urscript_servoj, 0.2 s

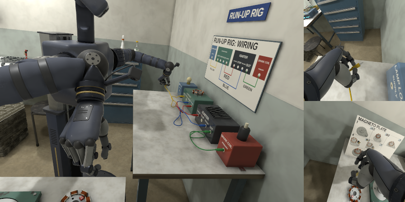R joints 94 87 -75 134 -117 113 -59, 401 -430 219, 25 5 -97, 18 -98 0, 11, tips 17 28 106, 17 66 107, 6 43 74, -10 40 66, -21 39 59. L joints 103 103 -112 100 -127 97 -30, 302 698 71, 28 22 -93, 81 -58 10, 1, tips 18 -34 106, 19 -55 108, 6 -45 63, -10 -43 56, -22 -42 51. Torso joints 673. Base. Camera 561 -677 494, -24 89 -38, 95 30 11
servoj([1.6358, 1.5160, -1.3165, 2.3471, -2.0426, 1.9664, -1.0283]) # right
rq_move(225) # right
set_thumb([0.017, 0.028, 0.106]) # right
set_index([0.017, 0.066, 0.107]) # right
set_middle([0.006, 0.043, 0.074]) # right
set_ring([-0.010, 0.040, 0.066]) # right
set_little([-0.021, 0.039, 0.059]) # right
servoj([1.8053, 1.7951, -1.9497, 1.7435, -2.2218, 1.7000, -0.5258]) # left
rq_move(253) # left
set_thumb([0.018, -0.034, 0.106]) # left
set_index([0.019, -0.055, 0.108]) # left
set_middle([0.006, -0.045, 0.063]) # left
set_ring([-0.010, -0.043, 0.056]) # left
set_little([-0.022, -0.042, 0.051]) # left
set_torso([0.673])
set_base([0.000, 0.000, 0.0000])

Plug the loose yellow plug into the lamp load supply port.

set_thumb([0.017, 0.029, 0.106]) # right
set_middle([0.006, 0.044, 0.074]) # right
set_ring([-0.010, 0.040, 0.065]) # right
servoj([1.8070, 1.8352, -1.9213, 1.7652, -2.2122, 1.6355, -0.6256]) # left
rq_move(255) # left
set_thumb([0.019, -0.040, 0.103]) # left
set_index([0.020, -0.050, 0.105]) # left
set_middle([0.006, -0.044, 0.063]) # left
set_ring([-0.011, -0.042, 0.056]) # left
set_little([-0.021, -0.041, 0.051]) # left
set_base([0.000, 0.000, -0.0001])
